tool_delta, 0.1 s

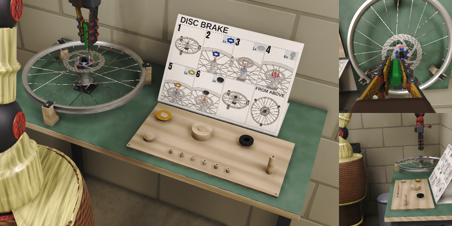R -233 770 1323, 0 100 0, -91 0 41, 21. Base. Camera 969, 3 63 78, 100 -4 0

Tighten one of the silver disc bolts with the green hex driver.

R499499503500500506491 B500500500
